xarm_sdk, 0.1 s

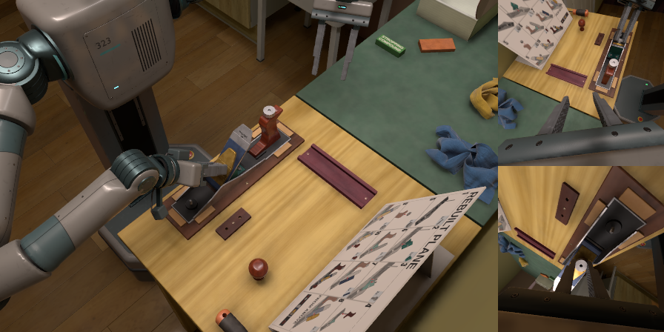R 421 -14 80, 1 71 -71, -89 -32 -32, 26. L 471 323 193, 25 -44 -86, -87 -50 0, 58. Base. Camera 906 -346 959, -41 37 -83, 70 72 -3
right.set_servo_cartesian([421.0, -13.5, 80.5, -155.3, 39.1, -54.4])
right.set_gripper_position(175)
left.set_servo_cartesian([470.6, 323.3, 192.9, 179.9, -30.2, -60.2])
left.set_gripper_position(386)
base.move(0.0, 0.0, 0.0)

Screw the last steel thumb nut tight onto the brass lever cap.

right.set_servo_cartesian([420.0, -13.7, 79.7, -146.3, 31.7, -38.8])
right.set_gripper_position(248)
left.set_servo_cartesian([470.8, 323.4, 192.7, 179.9, -30.2, -60.2])
